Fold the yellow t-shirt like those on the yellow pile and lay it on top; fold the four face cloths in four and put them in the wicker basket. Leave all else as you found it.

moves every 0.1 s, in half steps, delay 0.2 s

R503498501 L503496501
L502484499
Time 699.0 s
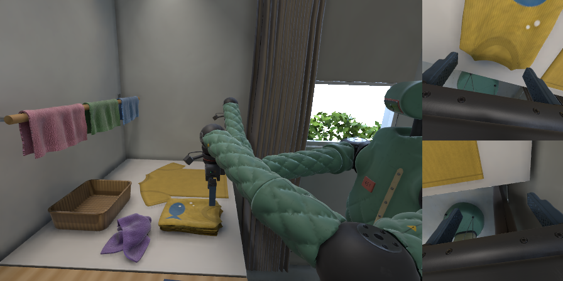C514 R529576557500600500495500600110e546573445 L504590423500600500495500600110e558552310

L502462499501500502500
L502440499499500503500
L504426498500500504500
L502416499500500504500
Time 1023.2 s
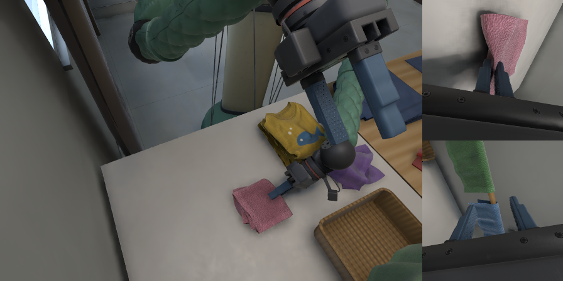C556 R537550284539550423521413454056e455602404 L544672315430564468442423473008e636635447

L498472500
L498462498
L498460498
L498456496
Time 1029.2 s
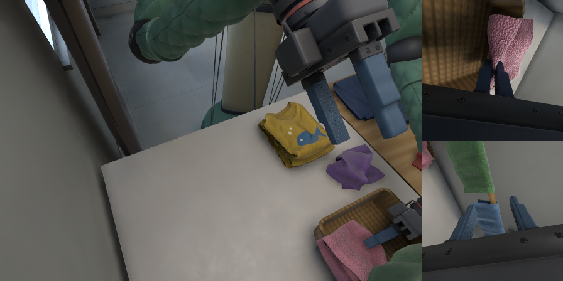C556 R537550284539550423521413454056e455602404 L594655279434569470438427471008e656619420

hold
hold
hold
hold
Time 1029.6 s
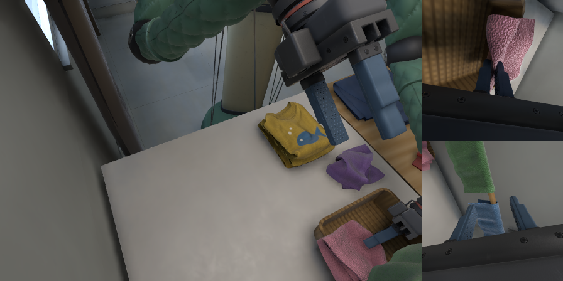C556 R537550284539550423521414454056e455602404 L594655279434569470437428471008e656619420

hold
hold
hold
hold
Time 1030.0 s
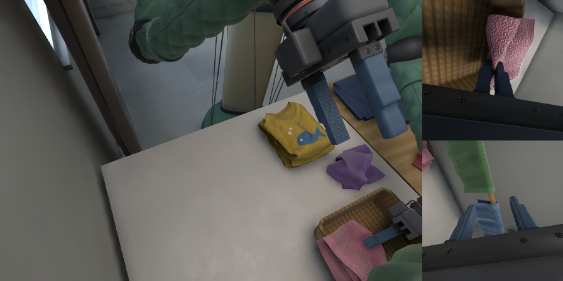C556 R537550284539550423521413454056e455602404 L594655279434569470437428471008e656619420

L514502510500500496500
L532508518502500494500
L542510522504500494500
L542510520504500494500
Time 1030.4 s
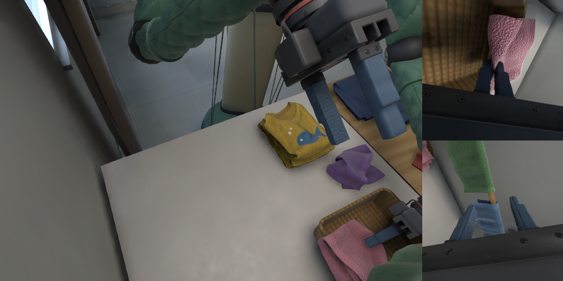C556 R537550284539550423521413454056e455602404 L597656280436570470436429471008e658618422

L538508520502500494500
L534508520502500494500
L534508518502500494500
L534508516502500494500
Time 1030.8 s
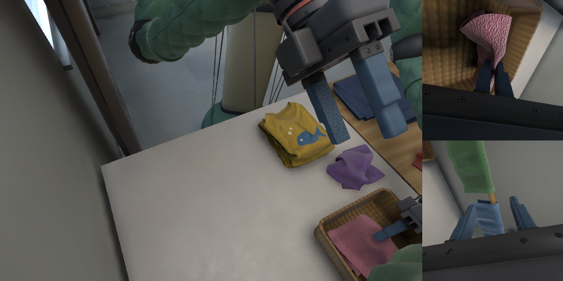C556 R537550284539550423521413454056e455602404 L605659284438573472433432469008e663618425

L530508516
L528510516
L526510514
L522510514
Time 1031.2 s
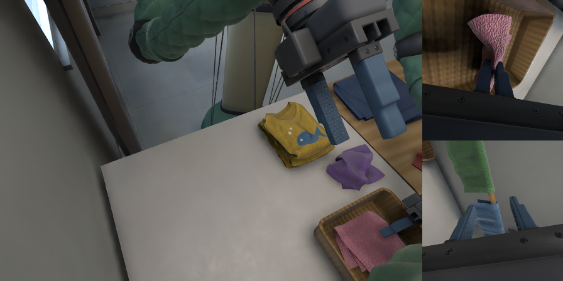C556 R537550284539550423521413454056e455602404 L611661287440575472432434469008e667617427

L518510512
L514510510
L508504506
hold
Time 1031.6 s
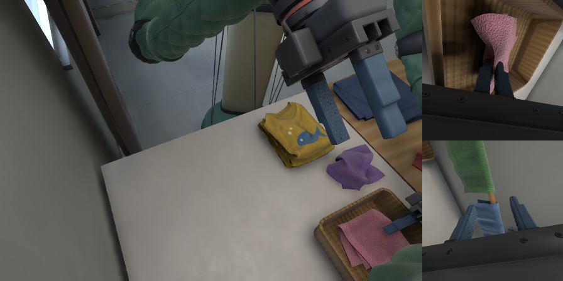C556 R537550284539550423521413454056e455602404 L616664289440575472432434469008e669617430

L500496502
hold
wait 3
L492476506496500494500
L486454508494500488500
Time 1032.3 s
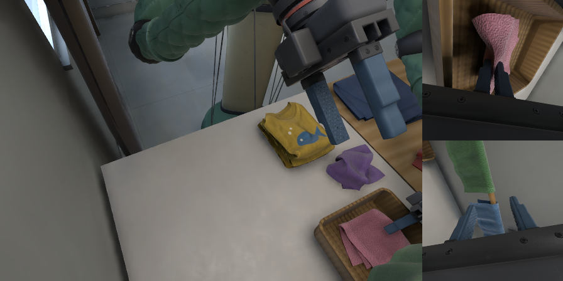C556 R537550284539550423521413454056e455602404 L617665289440575472432434468008e669617430

L484438510490500484500
L484438510490500484500
L480440512488500484500
L478444512488500482500
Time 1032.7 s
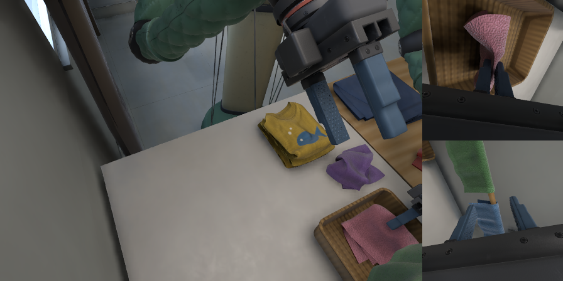C556 R537550284539550423521413454056e455602404 L614656290446578468427438472008e672617431

L476452514490504480500
L476454514492510478500
L476456514492514476500
L476458516494514476500
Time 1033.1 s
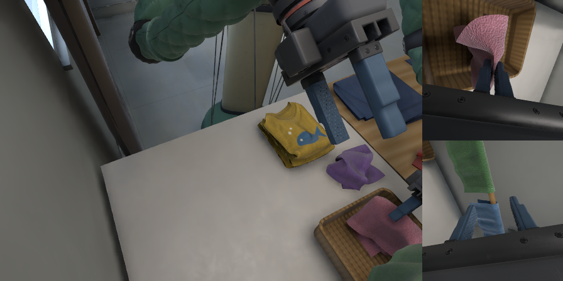C556 R537550284539550423521413454056e455602404 L610645293458583463417448479008e676614432

L474460518494514476500
L474460518492516474500
L470466520492516472500
L468468520492516472500
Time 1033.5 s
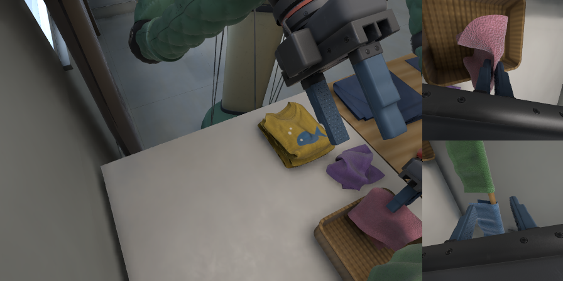C556 R537550284539550423521413454056e455602404 L605638295468587463409461488008e678612429

L466474520492518470500
L464478518492518472500
L460484518494518474500
L454492518498522476500
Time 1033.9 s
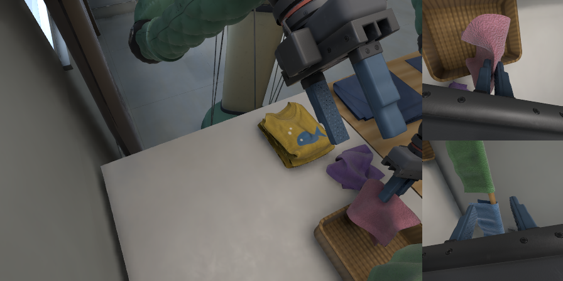C556 R537550284539550423521413454056e455602404 L598632299483590460402483503008e679608423

L444494516504526476500
L436496514508528480500
L426496510510530482500
L420496506510530482500
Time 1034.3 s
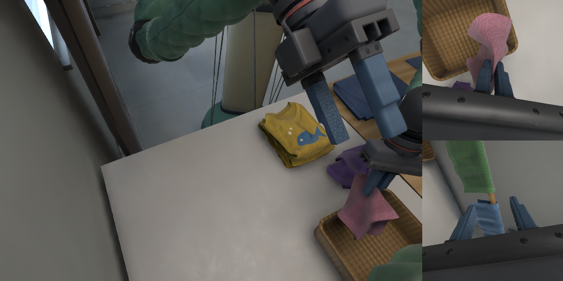C556 R537550284539550423521413454056e455602404 L587631302491593464402499520008e675606415

L414496506510530482500e438484428
L412496506510530482500
L414496504510528482500
L414496504510528482500
